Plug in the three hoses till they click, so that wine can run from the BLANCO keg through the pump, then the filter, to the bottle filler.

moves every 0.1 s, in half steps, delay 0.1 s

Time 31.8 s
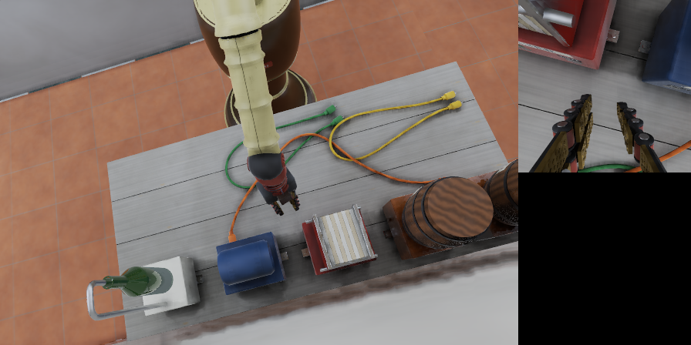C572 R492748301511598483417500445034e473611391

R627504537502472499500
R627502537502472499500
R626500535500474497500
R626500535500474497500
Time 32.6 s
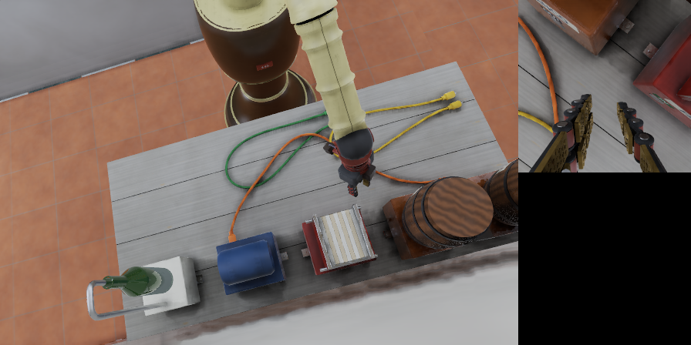C572 R545749315516598489444500417034e498616396

R623500535500472497500
R625502534500474497500
R625504534500472497500
R627506529499472498500
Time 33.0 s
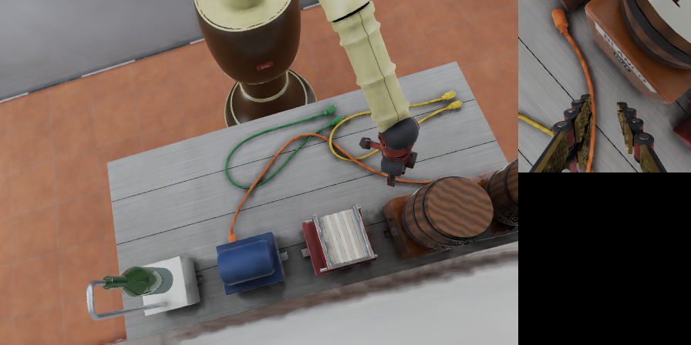C572 R571750322519598493461501408034e511623398

R624510524499472498500
R617520512500474497500
R601528499500476497500
R569530489500484497500
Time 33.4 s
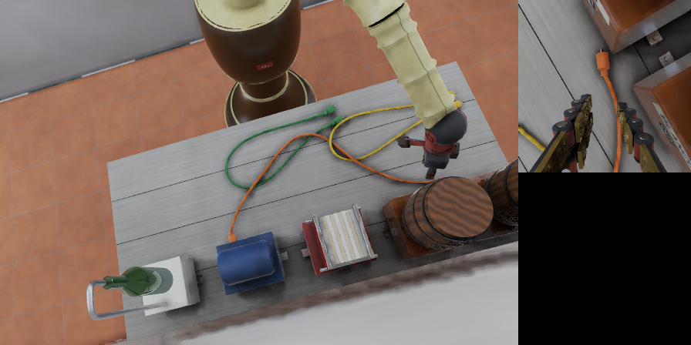C572 R596753325520598497480501402033e524637397

R538526483500492497500
R512514487
R502504493497500497500
hold
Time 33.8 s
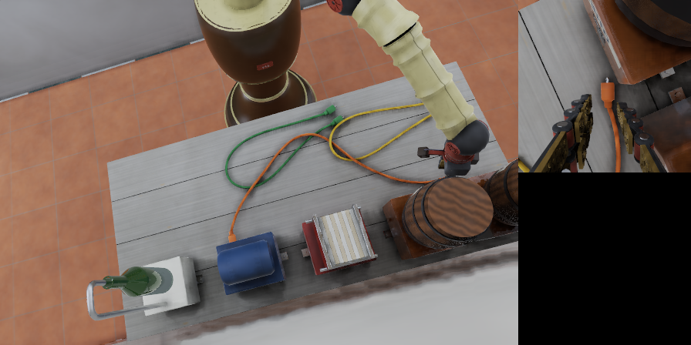C572 R604758323520598498486501401034e527646396

hold
hold
hold
R494498500
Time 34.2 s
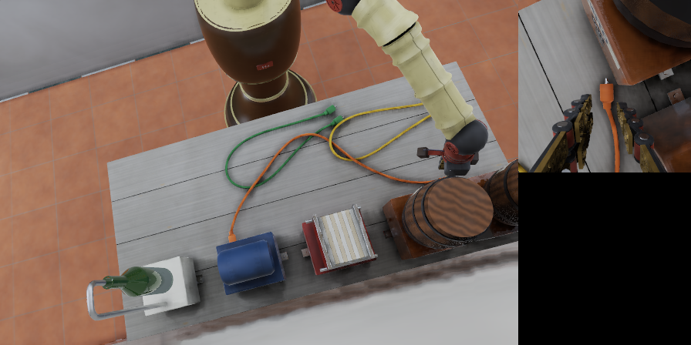C572 R604758322521598497486501401034e527645396

hold
hold
hold
R502518499
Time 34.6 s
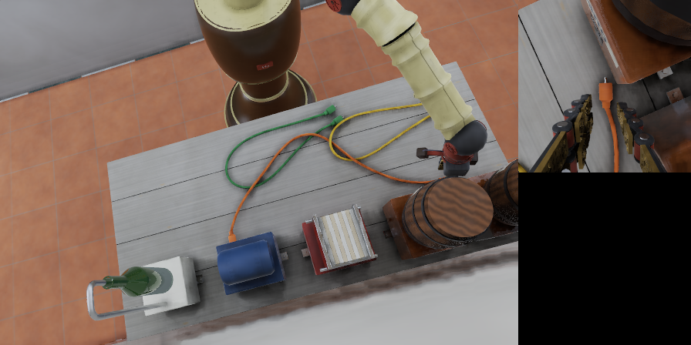C572 R604758322521598497486501401034e527645396

R506538498500502500500
R507550499
R507542499
R506532500
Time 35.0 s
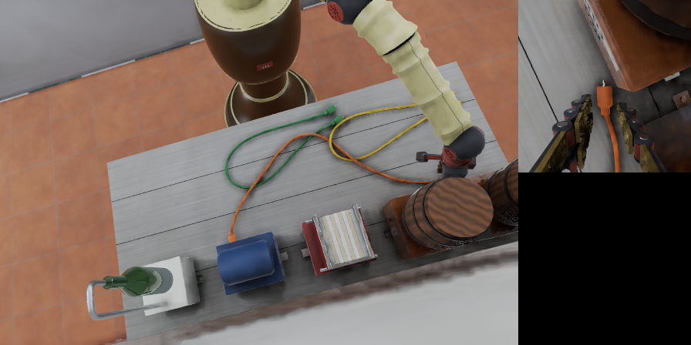C572 R606766321520598498485501401034e529653394

R503526500
R501514502
hold
hold
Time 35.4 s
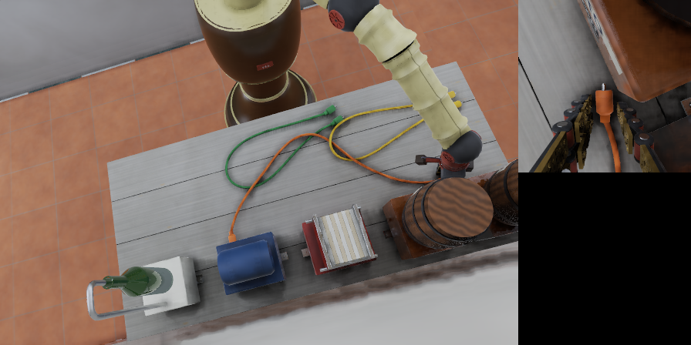C572 R607770321521598497485501401033e529657394

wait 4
R497498503
hold
hold
hold
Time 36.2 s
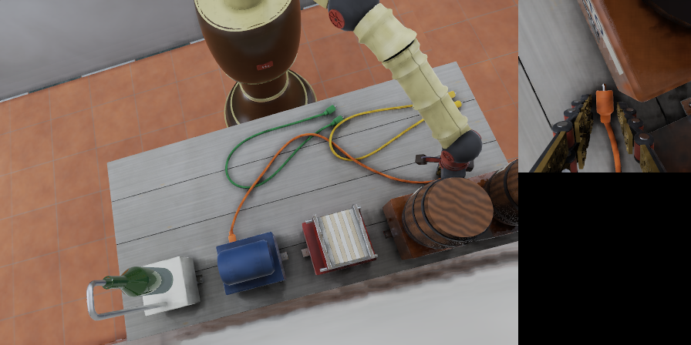C572 R606770321521598497485501401034e529656394

R497500503500500500467
hold
hold
R498498501
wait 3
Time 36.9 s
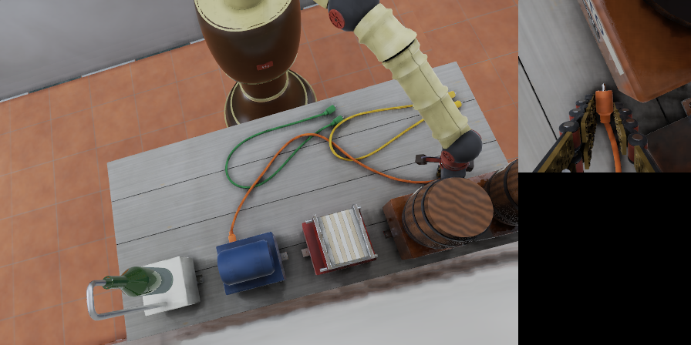C572 R607770321521598497485501401022e529657394

hold
hold
hold
R497488503
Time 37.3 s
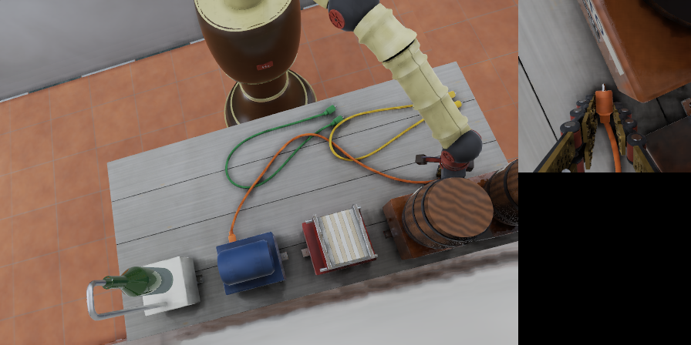C572 R607770321521598497485501401021e529657394

R497472503497502500500
R494452502497510500500
R490436503500522500500
R475434508500536500500
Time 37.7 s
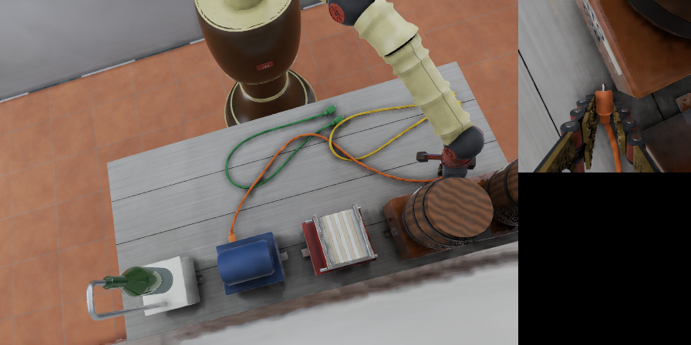C572 R606764322521598495480499402021e528648396

R459442513500548500500
R445458518500554500500
R435472518503558500500
R427488519503558500500
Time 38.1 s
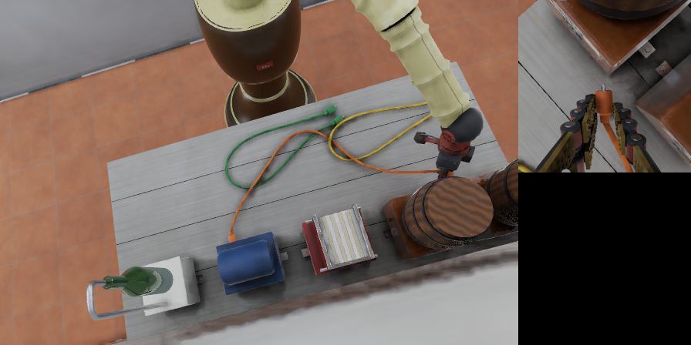C572 R598753324518598488448499415021e523631401

R425498519501558502500
R425506516501558502500
R425510511501558502500
R432518497501556502500
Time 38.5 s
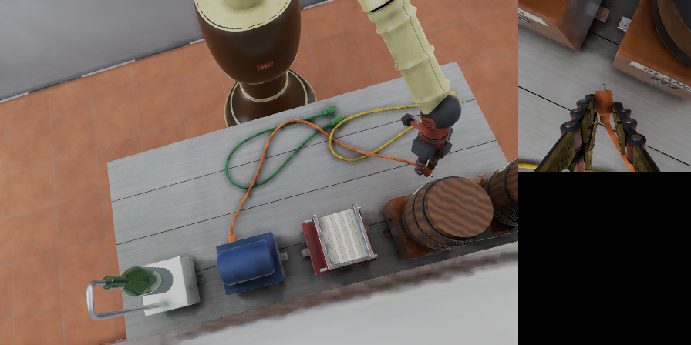C572 R583753328512598483418500443021e518623404

R446526480500554500500
R466530469500542500500
R484526466498526501500
R495516475498512501500
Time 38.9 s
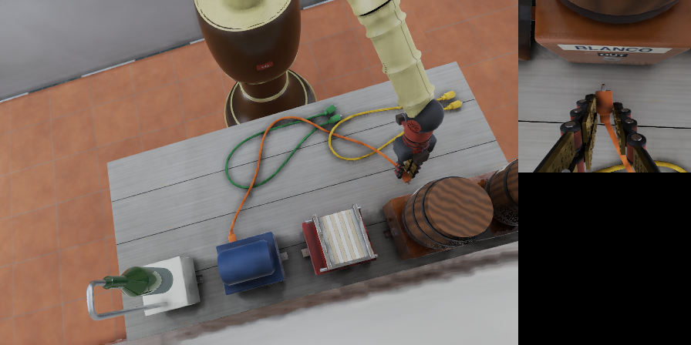C572 R573759323506598480404500474021e518627401

R498506488
hold
hold
hold
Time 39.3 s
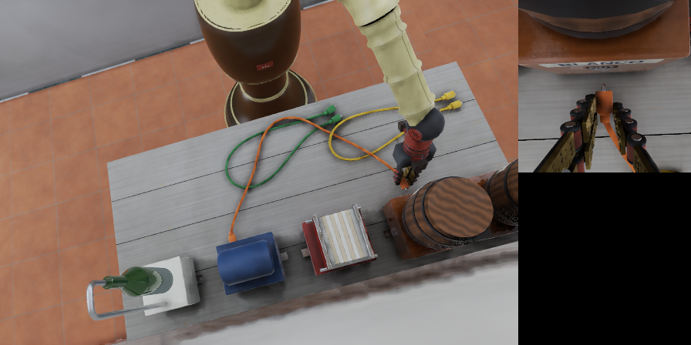C572 R573760321505598479403500477021e518628400

R499500493502500499500
R503498485
R505498481
R505498481
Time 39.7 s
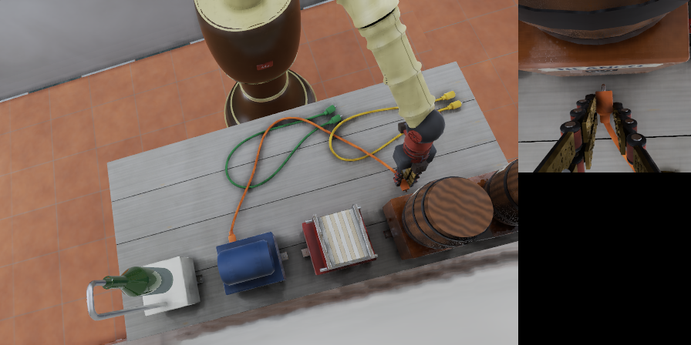C572 R574760319505598480403500477021e518630398

R503496482
R501496486499500498500
R503494485496500498500
R503494482
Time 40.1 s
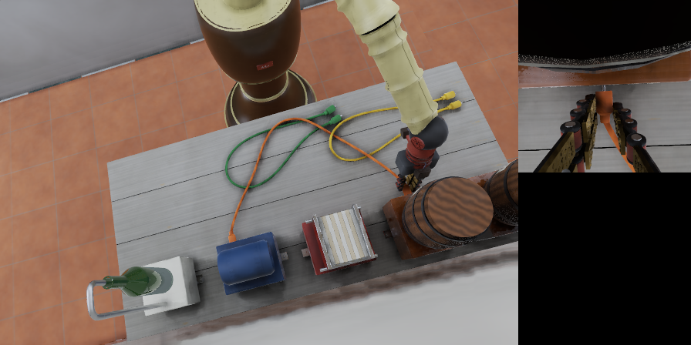C572 R575760316505598481403500477021e518632397

R505492478
R505492475493500498500
R505492475
hold
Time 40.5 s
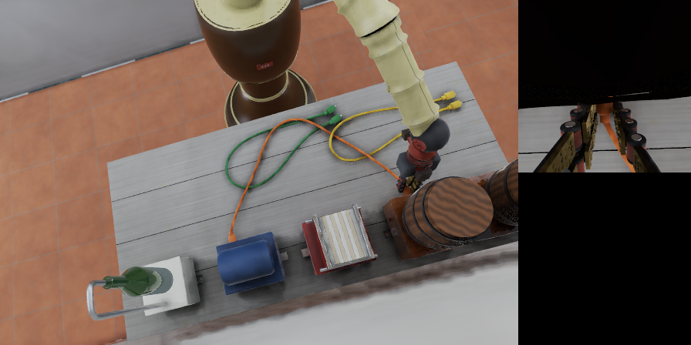C572 R575760314505598480403500476021e519634396

R501494489496500498500
R499494496497500497500
R497498503499502498500
R496498508502502499500
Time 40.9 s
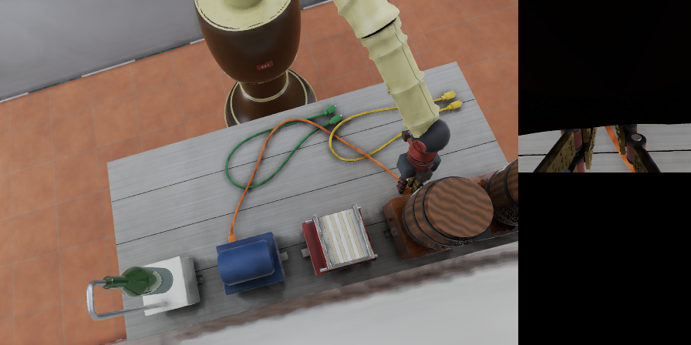C572 R575760314505598480403500476021e518634396

R495500509
hold
R494500508501500502500
hold
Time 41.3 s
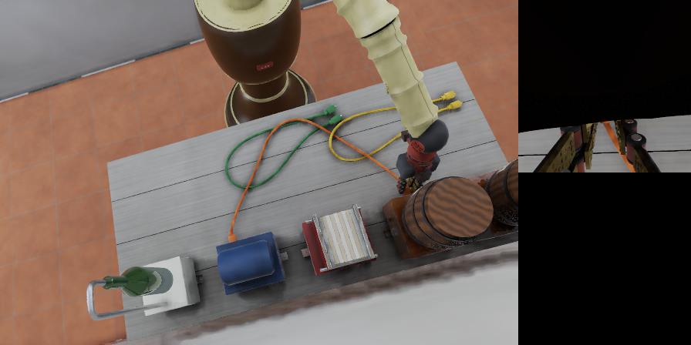C572 R575760314506598480403501477021e518633396

hold
R497498503500500500500
hold
hold
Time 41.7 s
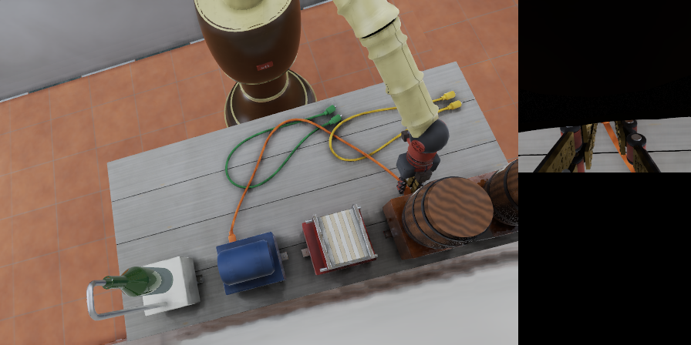C572 R575760314505598480403501476021e518633396

hold
R498498501
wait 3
R498498501499500498510
hold
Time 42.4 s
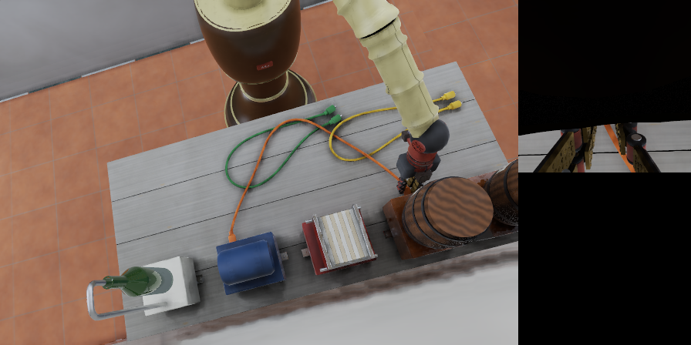C572 R575760314505598480403501476021e518633396

R498498501500500500500
hold
hold
hold
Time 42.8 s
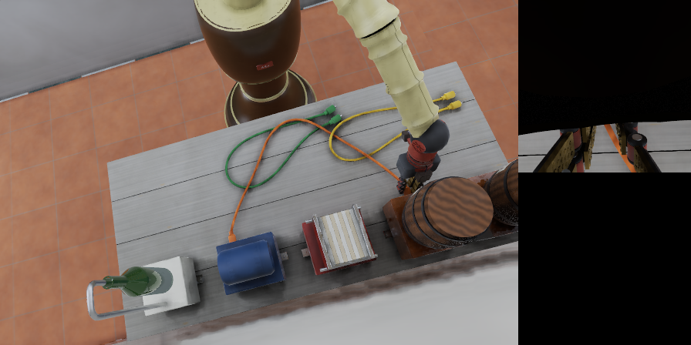C572 R575760314505598480403501476028e518634396

hold
R494490508501500502500
R493476519
R497458534
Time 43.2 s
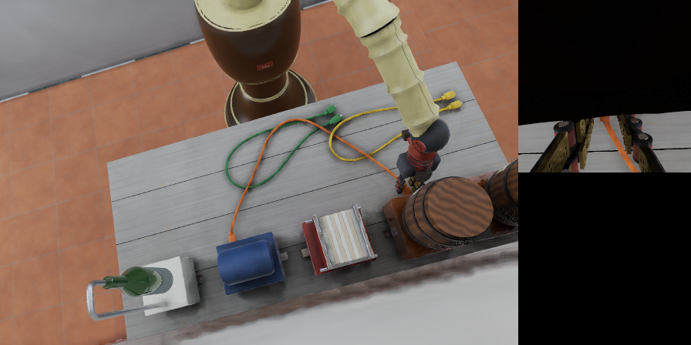C572 R575758315505598481403500476032e518631397

R506450550500496500500
R518454565501484502500
R529468578501468502500
R538482586500454500500
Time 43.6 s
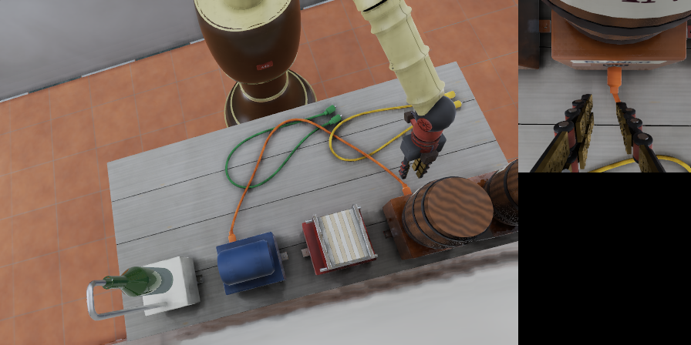C572 R579749327506598481406500465032e518621405

R542488587500446500500
R543494589503442500500
R544496586503440500500
R544500586502440499500
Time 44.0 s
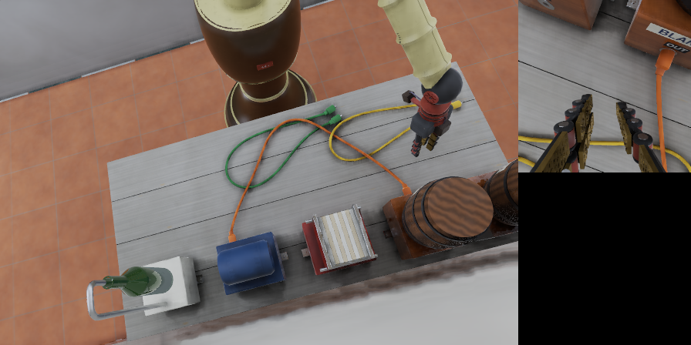C572 R588748345513598486427500431032e520615413

R545500588502442499500
R545500588502442499500
R546500586502442499500
R545504585502442499500
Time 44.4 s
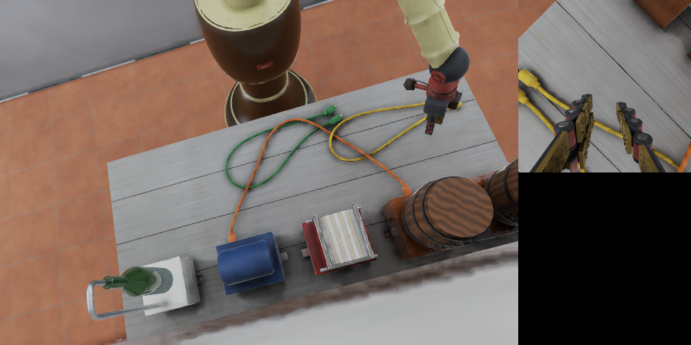C572 R598748363518598492461500408032e524613420

R545504585502442499500
R546508586502442499500
R546510586502442499500
R544520583502444499500
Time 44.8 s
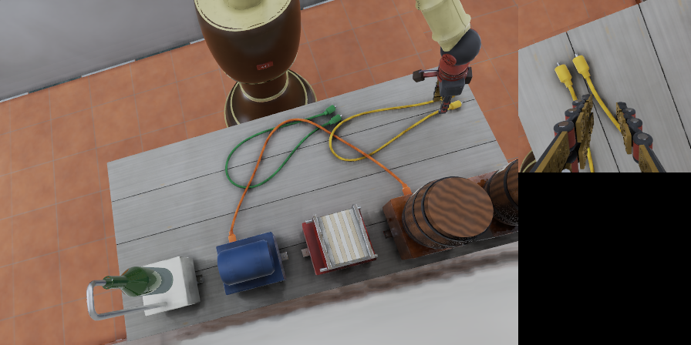C572 R608750380520598501502500400032e529614425

R542526577502446499500
R534532563502456499500
R525534539502472499500
R513526518500488497500
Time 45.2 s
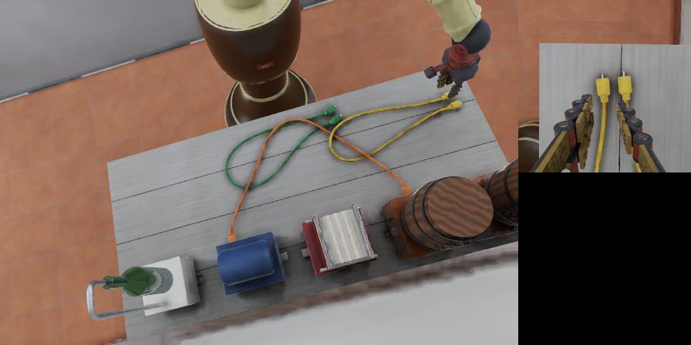C572 R616756393518598507533501405032e535620429

R502512506
hold
R498498501500500500500
hold
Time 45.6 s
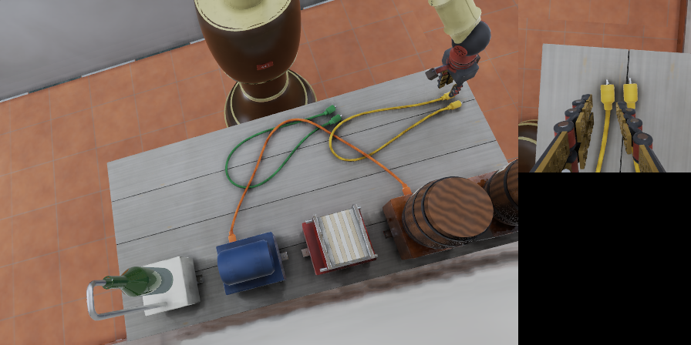C572 R617758394519598508534501406032e536621429

hold
R497510500
R502530499499500498500
R504544499
